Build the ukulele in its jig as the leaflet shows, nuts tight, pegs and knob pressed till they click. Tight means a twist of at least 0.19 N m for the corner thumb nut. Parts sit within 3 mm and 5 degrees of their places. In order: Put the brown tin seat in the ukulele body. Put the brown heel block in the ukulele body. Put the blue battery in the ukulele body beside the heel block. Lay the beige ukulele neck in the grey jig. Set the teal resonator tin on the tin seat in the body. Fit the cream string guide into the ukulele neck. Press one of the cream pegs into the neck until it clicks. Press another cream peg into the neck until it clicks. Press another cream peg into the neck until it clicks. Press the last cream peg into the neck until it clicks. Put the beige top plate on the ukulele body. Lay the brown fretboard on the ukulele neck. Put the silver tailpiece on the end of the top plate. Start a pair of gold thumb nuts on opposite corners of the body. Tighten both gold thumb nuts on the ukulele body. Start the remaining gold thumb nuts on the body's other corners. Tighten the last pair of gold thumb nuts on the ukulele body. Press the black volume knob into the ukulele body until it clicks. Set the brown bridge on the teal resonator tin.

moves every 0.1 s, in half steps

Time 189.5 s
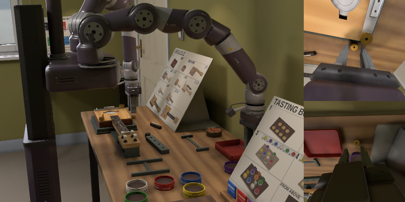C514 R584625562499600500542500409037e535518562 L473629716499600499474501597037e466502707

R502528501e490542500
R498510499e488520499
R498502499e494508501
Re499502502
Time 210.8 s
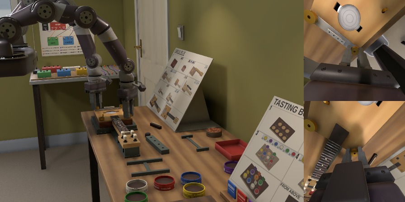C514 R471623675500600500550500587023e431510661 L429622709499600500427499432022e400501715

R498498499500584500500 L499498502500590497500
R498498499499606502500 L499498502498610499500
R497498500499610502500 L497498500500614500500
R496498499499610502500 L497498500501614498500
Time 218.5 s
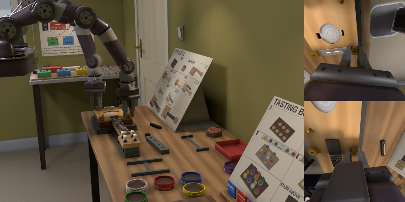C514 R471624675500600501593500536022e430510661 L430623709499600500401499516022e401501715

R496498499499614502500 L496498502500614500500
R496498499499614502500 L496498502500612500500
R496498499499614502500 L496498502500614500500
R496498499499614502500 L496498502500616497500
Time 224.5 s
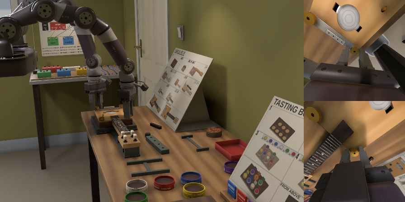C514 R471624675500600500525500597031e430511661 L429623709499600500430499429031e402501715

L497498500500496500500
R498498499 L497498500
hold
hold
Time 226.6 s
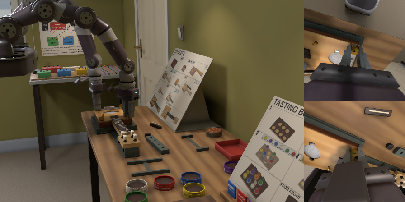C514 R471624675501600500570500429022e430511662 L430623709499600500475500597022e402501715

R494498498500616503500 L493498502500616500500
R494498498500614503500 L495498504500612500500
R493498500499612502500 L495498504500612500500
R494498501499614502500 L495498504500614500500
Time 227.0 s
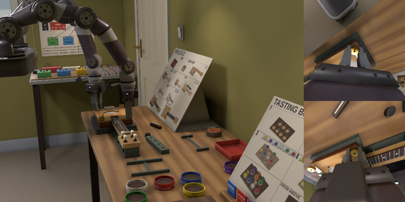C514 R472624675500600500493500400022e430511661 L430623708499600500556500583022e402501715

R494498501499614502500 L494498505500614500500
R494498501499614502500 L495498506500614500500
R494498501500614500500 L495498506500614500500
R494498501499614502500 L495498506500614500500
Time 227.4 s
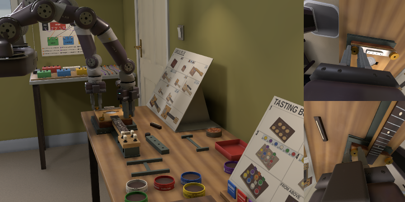C514 R471624675500600500421500439022e430511661 L430623708499600500599501513022e402501715

R494498501499614502500 L498498506501614498500
R494498501500614500500 L498498506501612498500
R496498502500612500500 L498498506501612498500
R496498502500614503500 L498498506500614497500
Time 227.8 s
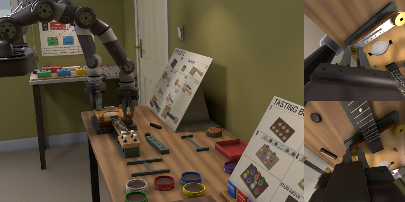C514 R471624675500600500402500519022e430511661 L429623708499600500576501435022e401501715

R496498502500614503500 L501498506500614497500
R496498502499614502500 L501498506501614498500
R496498502500588500500 L501498506501588498500
R496498502500542500500 L500498503500542497500
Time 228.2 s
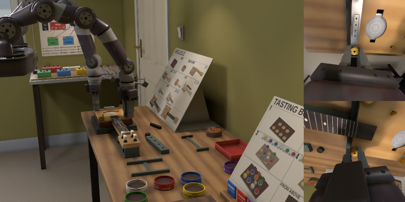C514 R471624675500600500443500582022e430511661 L429623708499600500508500400022e401501715

hold
hold
hold
R497498500500500500510 L500498503500500500510
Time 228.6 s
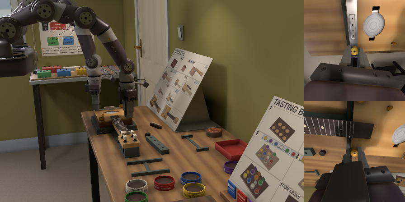C514 R471624675500600500448500585022e430511661 L429623708499600500502500400022e401501715

R497498500500500500509 L500498503500500500509
hold
hold
R499498502500474500500 L497498500501478498500
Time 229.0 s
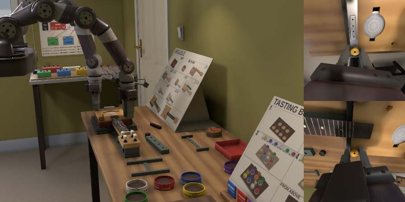C514 R471624675500600500448500585031e430511661 L429623709499600500502500400031e402501715

R499498502500430500500 L497498500501440498500
R499498502500398500500 L500500500500412500500
R497496500500388500500 L500500500500404500500
R497496500501386498500 L497498500500402500500
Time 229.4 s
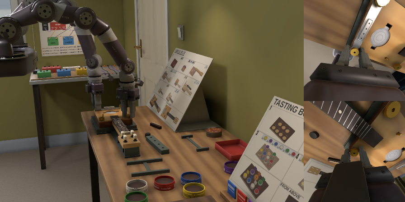C514 R471624675500600500407500536031e430511661 L430623709499600500555501416031e402501715

R497498500501386498500 L497498500500402500500
R498498499500388500500 L497498500500404500500
R498498499500386500500 L497498500500402500500
R499498502500388500500 L499498502500404500500
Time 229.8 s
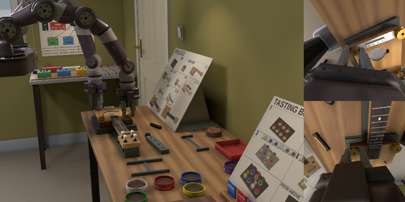C514 R471624675500600500411500454031e430511661 L429623709499600500597501474031e402501715

R497498500500386500500 L499498502500402500500
R497498500500386500500 L497498500500402500500
R497498500501386498500 L498498499500402500500
R497498500500388500500 L498498499500404500500
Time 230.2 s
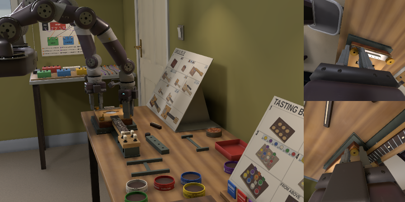C514 R471624675500600500476500403031e430511661 L430623709499600500589501545031e402501715

R498498499500386500500 L497498500500404500500
R499498502500386500500 L497498500500402500500
R499498502500388500500 L499498502499404502500
R497498500500386500500 L499498502499402502500
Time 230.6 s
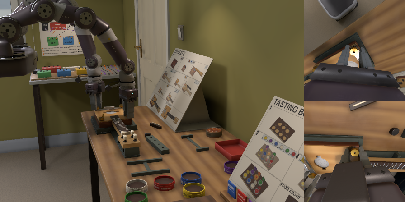C514 R471624675500600500557500418031e430511661 L430623709499600500537500593031e402501715

R497498500500386500500 L497500500500404500500
R497498500501386498500 L496500499500404500500
R498498499501386498500 L497498500500404500500
R498498499500386500500 L499498502500402500500
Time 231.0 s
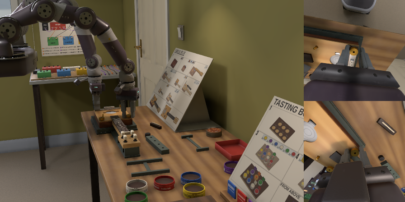C514 R471624675500600501599500488031e430511661 L429623709499600500466500594031e402501715

R497498500500388500500 L497498500500402500500
R497498500501388498500 L498498499500404500500
R497496500501386498500 L498498499500404500500
R497498500500388500500 L497498500500404500500
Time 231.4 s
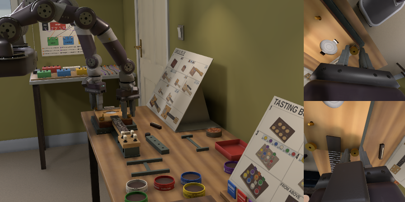C514 R471624675500600501575500566031e430511661 L430623709499600500413499548031e402501715

R497498500500386500500 L497498500500402500500
R497498500501410498500 L499498502500424500500
R500498500501456498500 L499500502500462500500
hold
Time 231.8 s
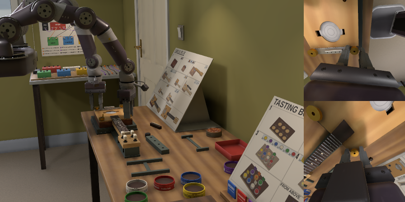C514 R471624675500600500524500597031e430511661 L429623709499600500400499498031e402501715

R497498500500500500500
hold
R497498500500500500469 L497498500500500500469
hold
hold
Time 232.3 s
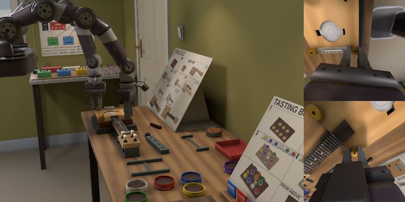C514 R471624675499600500523500597022e430511661 L430623709499600500400499497022e402501715

hold
R497498500498526499500 L497498500500526500500
R497498500498572499500 L497498500500568500500
R498498499500604500500 L497498500498598499500
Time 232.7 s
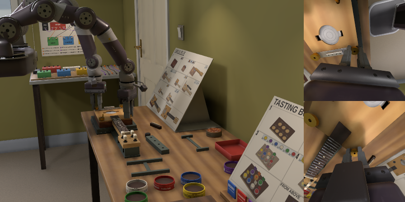C514 R471624675500600500546500589022e430511661 L430623709499600500402499520022e402501715

R498498499500616500500 L496498499498610499500
R498498499499618502500 L496498499501612498500
R498498499499618502500 L494498501501612498500
R497498498499618502500 L494498501500612500500
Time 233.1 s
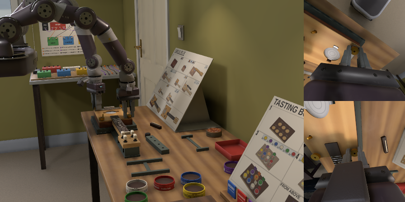C514 R471624676500600501598500522022e430511661 L430623709500600500449500586022e402501715

R497498498499616502500 L494498501500610500500
R497498498499618502500 L493498502500612500500
R496498499499618502500 L495498504500610500500
R494498498499618502500 L495498504500612500500
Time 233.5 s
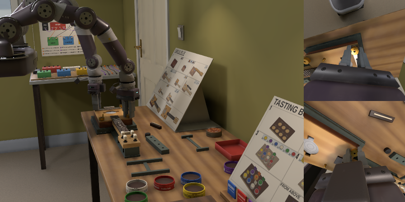C514 R471624676501600501579500439022e430511661 L430623708499600500528501596022e402501715

R494498498500616503500 L494498505500610500500
R494498498500618503500 L494498505501612498500
R494498498500616503500 L495498506501610498500
R494498498500618503500 L495498506501610498500
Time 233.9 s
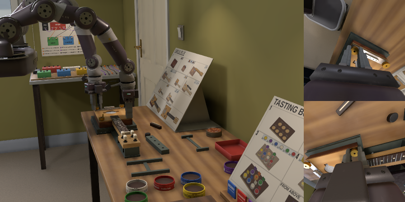C514 R472624675501600501505501400022e430511661 L430623708499600499590501545022e402501715

R493498500500618503500 L495498506501612498500
R493498500499616502500 L497498508501612498500
R494498501499618502500 L498498506501612498500
R494498501500618503500 L498498506501612498500
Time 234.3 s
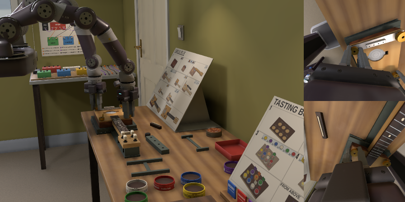C514 R471624675500600500427501432022e430511661 L429623708499600499593501464022e402501715

R494498501500618503500 L498498506501612498500
R494498501499594502500 L499498504501590498500
R494498501499550502500 L498498503501546498500
R496498499500516500500
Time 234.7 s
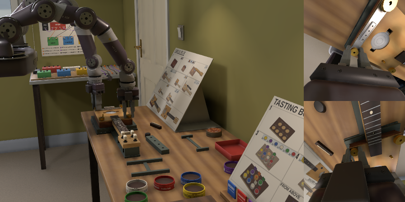C514 R471624675499600500401500488024e430511661 L430623709500600500557500418024e402501715

hold
hold
R496498499500540500500 L494498501500538500500
R496498499499572502500 L494498501500572500500
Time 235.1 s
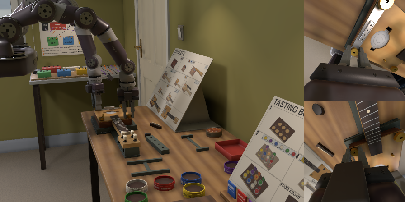C514 R471624675500600501400500500024e430511661 L430623709500600500547500412024e402501715

R496498499499554502500 L496498502500554500500
L496498502
hold
hold
